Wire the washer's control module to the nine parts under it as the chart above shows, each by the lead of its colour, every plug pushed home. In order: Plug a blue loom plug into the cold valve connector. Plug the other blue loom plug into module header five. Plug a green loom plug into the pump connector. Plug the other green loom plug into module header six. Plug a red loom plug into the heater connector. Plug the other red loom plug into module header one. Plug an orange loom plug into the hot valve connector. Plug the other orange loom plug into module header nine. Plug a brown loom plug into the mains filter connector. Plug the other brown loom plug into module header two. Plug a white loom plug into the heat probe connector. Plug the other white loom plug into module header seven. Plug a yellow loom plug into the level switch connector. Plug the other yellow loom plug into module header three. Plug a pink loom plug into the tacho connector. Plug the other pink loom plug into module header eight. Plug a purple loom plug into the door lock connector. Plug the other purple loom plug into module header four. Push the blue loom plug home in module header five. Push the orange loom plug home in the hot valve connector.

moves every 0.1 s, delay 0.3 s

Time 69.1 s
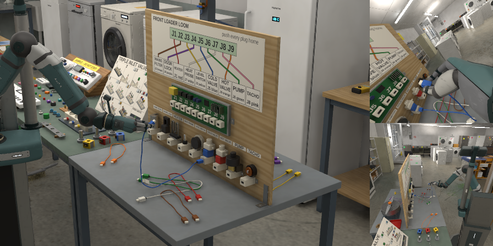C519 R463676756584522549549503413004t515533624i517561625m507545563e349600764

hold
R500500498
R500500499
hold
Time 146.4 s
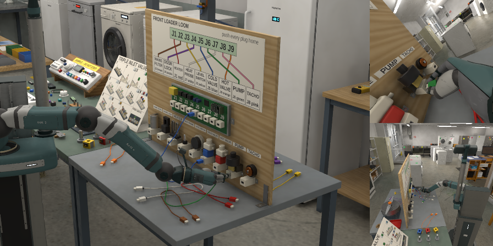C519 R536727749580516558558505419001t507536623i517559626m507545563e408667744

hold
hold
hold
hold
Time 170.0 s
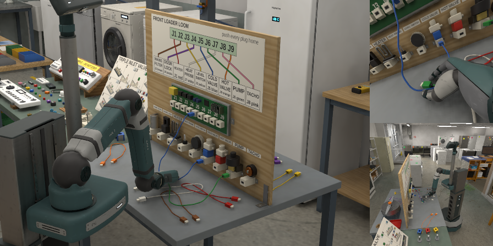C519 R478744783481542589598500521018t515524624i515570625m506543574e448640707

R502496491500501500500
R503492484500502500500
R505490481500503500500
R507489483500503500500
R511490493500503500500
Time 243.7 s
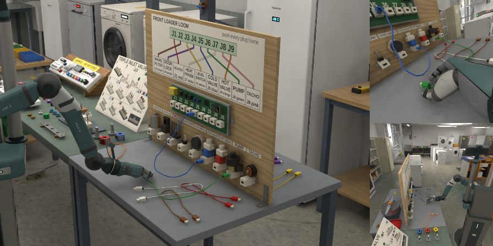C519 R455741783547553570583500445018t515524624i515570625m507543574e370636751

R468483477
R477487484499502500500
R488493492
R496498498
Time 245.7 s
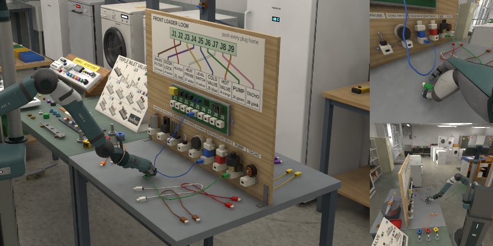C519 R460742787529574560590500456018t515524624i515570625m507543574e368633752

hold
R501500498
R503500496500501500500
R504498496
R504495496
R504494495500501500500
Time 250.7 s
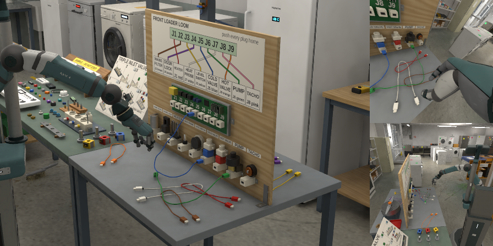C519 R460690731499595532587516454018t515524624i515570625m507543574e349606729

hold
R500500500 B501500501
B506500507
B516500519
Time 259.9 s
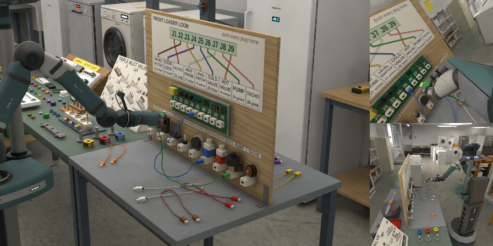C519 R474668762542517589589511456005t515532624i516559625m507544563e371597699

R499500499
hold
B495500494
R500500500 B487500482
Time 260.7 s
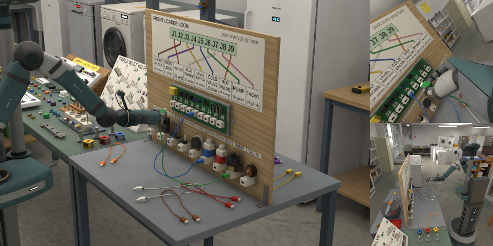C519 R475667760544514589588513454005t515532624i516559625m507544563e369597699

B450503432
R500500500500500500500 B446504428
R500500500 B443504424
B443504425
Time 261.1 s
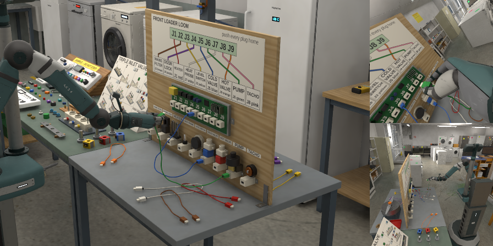C519 R474667750555514582581512443005t515532624i516559625m507544563e360597704

B444504426
Rt503517495 B447504429
B450503434
B456503442
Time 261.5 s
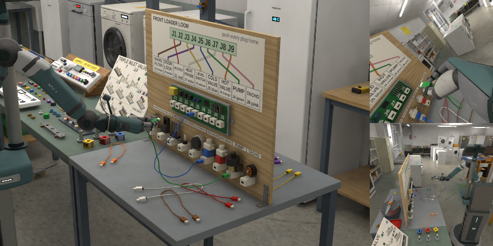C519 R468667734572514568567512426005t515532624i516559625m507544563e347597715

B463502451
B471502461
R500500500 B479501473
B488501485
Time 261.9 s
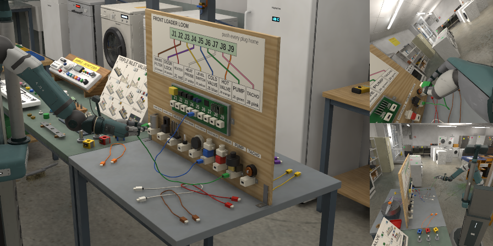C519 R459667719586514549548512413005t516532624i516560625m507544563e337597726

R501500501 B494501496
B488501498
B474501496
B459501496
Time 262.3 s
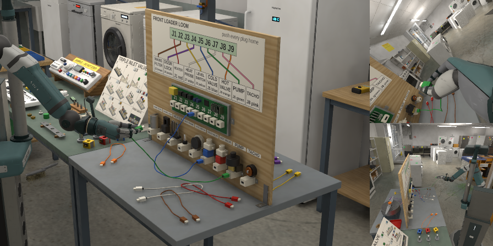C519 R454667714590514542540512409005t517532624i516560625m507544563e334597732

B448501498
R499500500 B443501497
B441500496
B445500496
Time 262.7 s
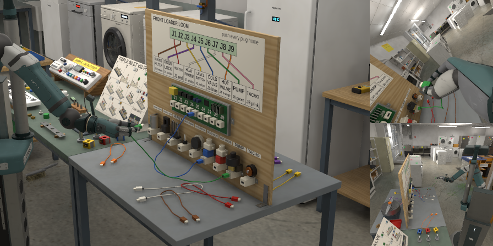C519 R453667722590514540539513409005t517532624i516560625m507544563e333597742

B452500496
B464500497
B478500499
hold
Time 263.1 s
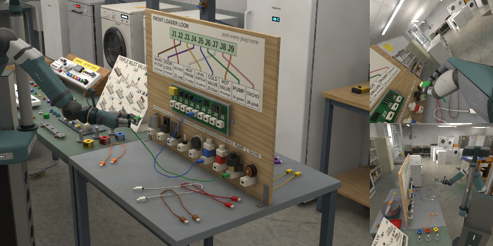C519 R451667742591514539538512408005t517532624i516560625m507544563e331597766

Rt501516494
hold
hold
R500499502
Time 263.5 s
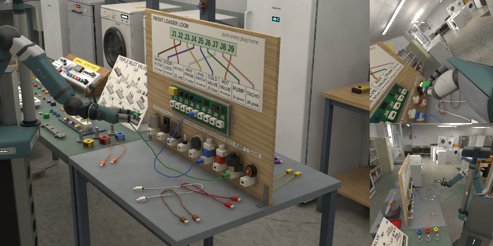C519 R449667755591514538537512408005t517532624i516560625m507544563e330597777

hold
hold
hold
hold
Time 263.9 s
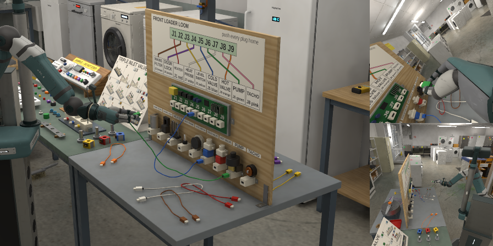C519 R449667754591514538537512408005t516532623i516560625m507544563e330597776

hold
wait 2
R513504507500498501500
R527509515499496503500
R541514523498494504500
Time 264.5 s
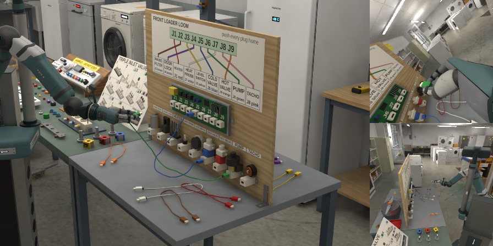C519 R449667753591514538537512408005t516532623i516560625m507544563e330597776

R549516529498493505500
R551517533498493505500
R551518536498492505500
R550518539498492505500
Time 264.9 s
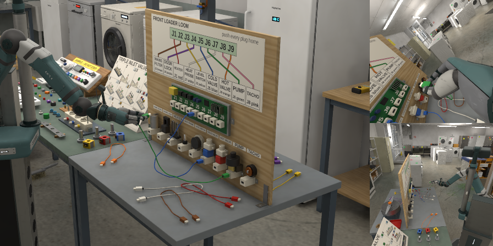C519 R460671759589518543541513410005t516532623i516560625m507544563e337602777

R548516540498493505500
R546513539498493504500
R542509535498494502500
R532504526499496501500
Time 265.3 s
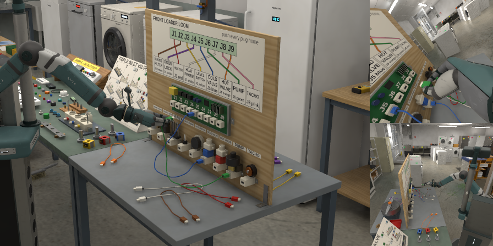C519 R482679775582526552550514414005t516532623i516560625m507544563e352614780

R520501515500498500500
R509499506
Rt500515495i503482493
R500499500500500500500
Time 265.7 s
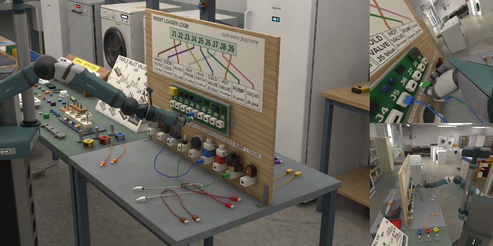C519 R499683788576531557556514418005t516532623i516560625m507544563e363629785

hold
hold
hold
R503500501498499499500
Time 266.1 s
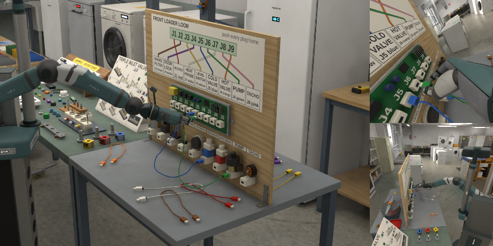C519 R503683791575530558557514419005t516532623i516560625m507544563e365631785

R505500503496499498500
R506501504
R506500504499499500500
R506500504
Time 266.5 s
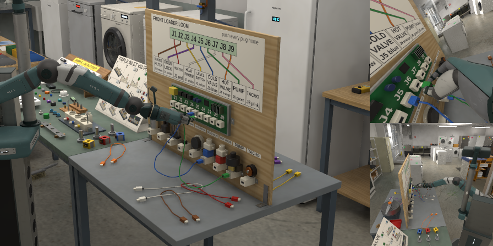C519 R503683791575531558558513419005t515532623i516560625m507544563e365632785

R505499503
R503500502
R502499502501500499500
R502499503503501496500
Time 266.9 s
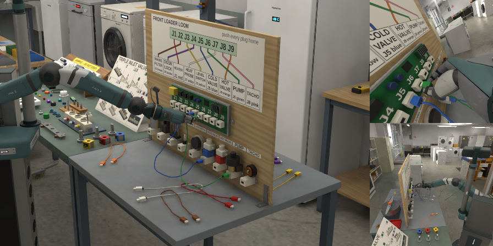C519 R506683793574532559559510420005t515532623i516560625m507544563e367635786

R502499503505501492500t503515495
R503499503507501491500
R503499504507501491500
R502500503
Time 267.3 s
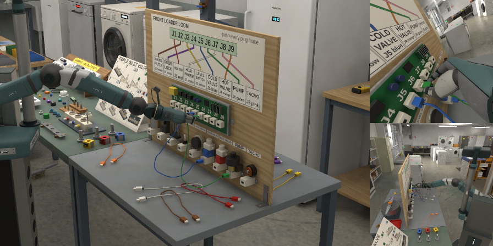C519 R507683793575529559559511420005t514532623i516560625m507544563e367636786

hold
R501500502501500499500
hold
hold
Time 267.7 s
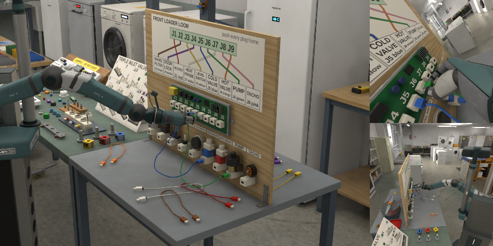C519 R508683794579516560559510420005t515532623i516559625m507545563e368638786

hold
hold
hold
hold
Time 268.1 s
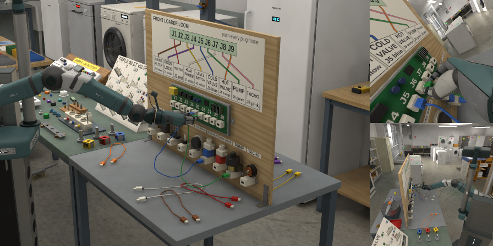C519 R508682793579515560559510420005t515532623i516559625m507545563e368639786

hold
R501500504
Rt502519494i503479492
R501500505i504479491
R502501506500499500500t503520493
R503501507i503478491
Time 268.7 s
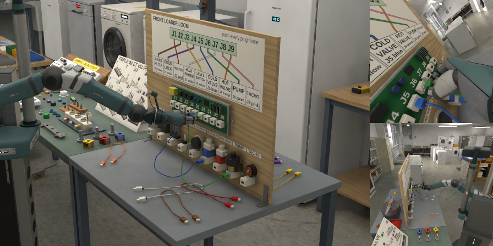C519 R508683794579515560559510420005t515532623i516559625m507545563e368639786

hold
hold
hold
hold
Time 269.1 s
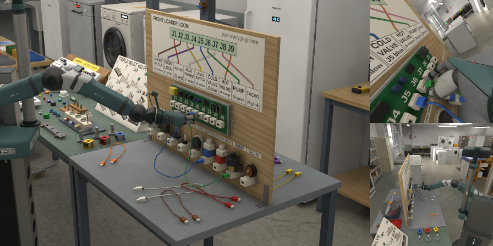C519 R508682795579514560559510420003t510533623i519558625m507545562e369639787

hold
hold
hold
R503500502
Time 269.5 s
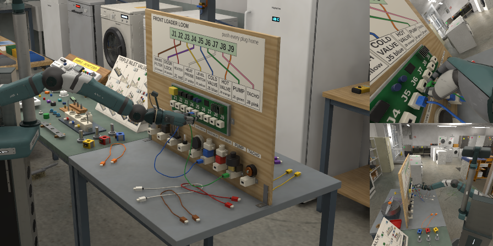C519 R508683795579515560559510420005t513532624i516558625m507545562e369639787

hold
hold
hold
hold
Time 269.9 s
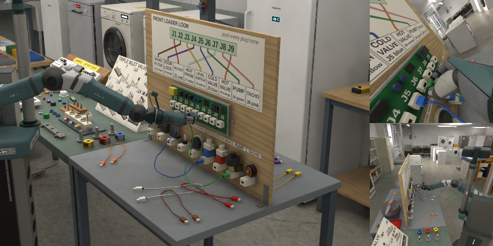C519 R508683795579515560559510420005t513532624i516558625m507545562e369639787

hold
hold
hold
hold
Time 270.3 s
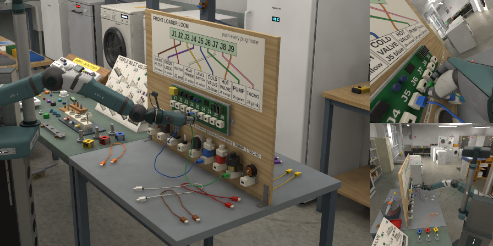C519 R508683795579515560559510420005t513532624i516558625m507545562e369639787

hold
hold
Rt504524492i504477490
R503502502t504526491i504475489
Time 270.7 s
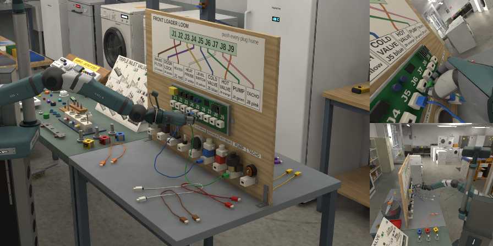C519 R508683795578515560559510420005t513532624i516558625m507545562e369639787

R503501503t505526490i505474488
R502501505
R503501505t507527490
R504501504
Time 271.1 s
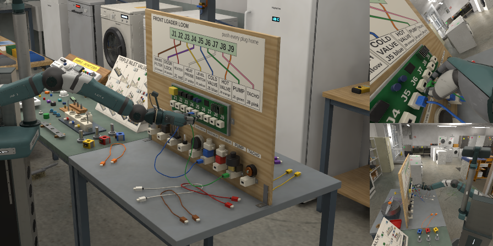C519 R508683795578515560559510420004t512532624i517558625m507545562e369640787

hold
hold
hold
hold
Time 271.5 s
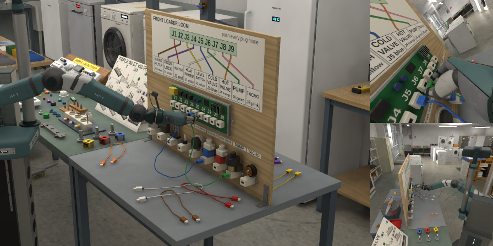C519 R508683795578515560559510420004t511531624i516557625m507545562e369640787

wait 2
R503501503t507526491i504476490
R502500501t507523492i504478491
R501500501t507521493i504480492
R500499500t507521494i502481492
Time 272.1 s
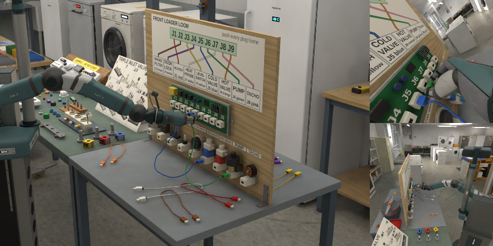C519 R508683795578515560559510420004t510531624i516557625m507545562e369640787

R498499499t507520494
R497499498t506519495i500483493
R495500497500500500500t506519494
R495500497t505519494
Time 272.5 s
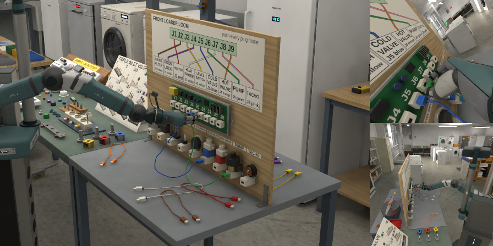C519 R508683795578515560559510420004t510531624i519557625m507545563e369639787

R497500498i503483494
R499500500500500500500
Rt504518495
hold
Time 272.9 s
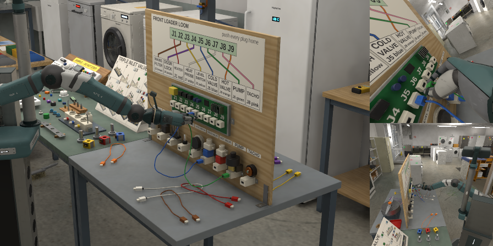C519 R506683794579515560559510420005t512531624i516557625m507545563e368637786

hold
hold
hold
hold
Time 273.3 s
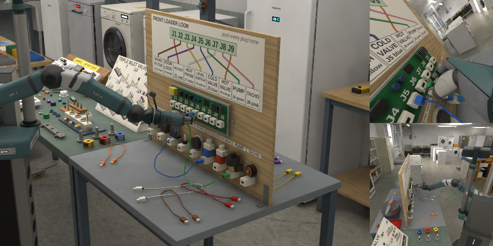C519 R506683794579515560559510420005t513531624i516558626m507545563e368637786

hold
hold
R491499487501502499500
R484498474502504498500
R488497463507506494500
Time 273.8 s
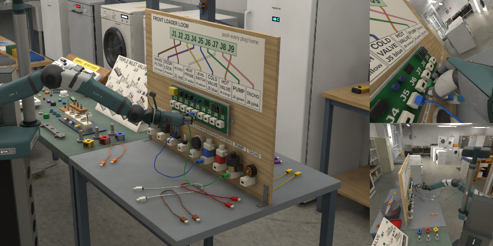C519 R506683794579515560559510420005t513531624i516558626m507545563e368637786

R497499457511507490500
R502503460511506489500
R503501466509505490500
R501499479506503494500
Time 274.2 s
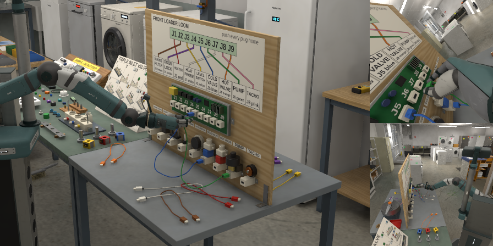C519 R501682782583505555554512417005t513531624i516558626m507545563e366633783

hold
hold
hold
hold
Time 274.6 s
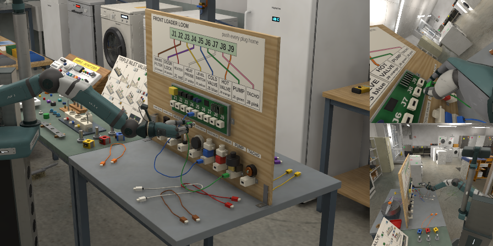C519 R502682770586490550551516415005t513531624i516558626m507545563e368639778

B496500500
B483500500
B468500500
B459500499
B461500499
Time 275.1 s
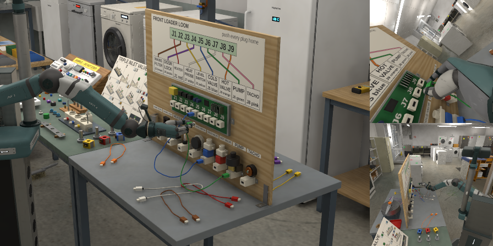C519 R502682770586490550551516415005t513531624i516558626m507545563e368639778

B472500499
hold
hold
B500500500
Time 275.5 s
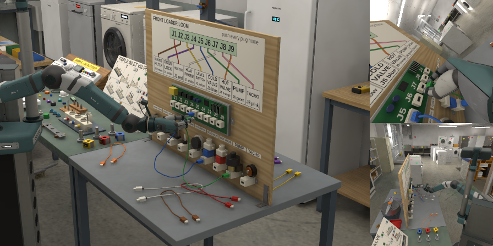C519 R502681785586490550551516415005t513531624i516558626m507545563e367639794

hold
hold
hold
hold
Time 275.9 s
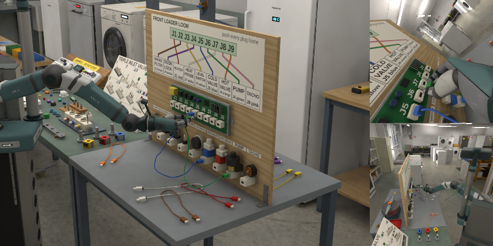C519 R501682788586490549550516415005t513531624i516558626m507545563e367639796

R505501505500499500500
R509502509
R509503508500499500500
R507502506
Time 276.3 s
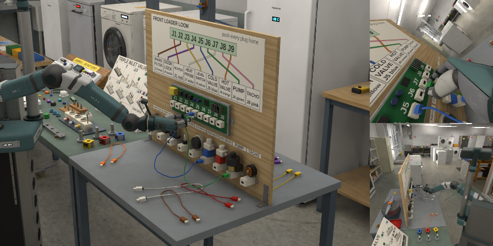C519 R501682788586490549550516415005t513531624i516558626m507545563e367639797

R504501504
R501501501500500500500
hold
hold
